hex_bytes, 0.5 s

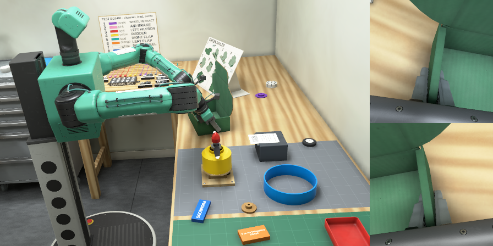R 94 785 1519, 52 85 9, 19 -1 -98, 12. L 50 783 1744, 52 84 10, 19 0 -98, 12. Base. Camera 809, -3 44 90, 100 7 0

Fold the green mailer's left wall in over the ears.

9298036457FB80E7FBC428FE80169280B8177F9C48800800800
